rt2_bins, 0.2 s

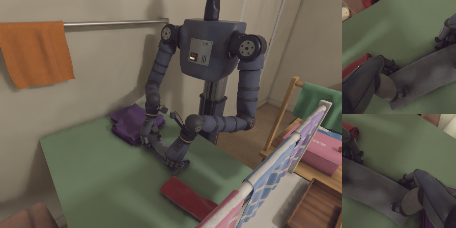R 423 -17 837, -27 28 -92, 95 -11 -31, 37, tips 15 20 124, 21 73 126, 4 72 125, -13 73 122, -28 74 109. L 440 122 837, -33 -20 -92, -94 11 31, 36, tips 15 -21 124, 21 -72 125, 4 -72 125, -13 -73 122, -28 -75 109. Base. Camera 905 490 1441, -65 -55 -53, -66 75 3

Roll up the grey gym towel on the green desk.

0 132 127 128 127 120 128 144 128 127 128 128 129 128 128 130 128 128 130 128 128 131 128 132 127 128 127 119 129 146 128 130 128 128 126 128 128 126 128 128 126 128 128 126 128 128 128 128
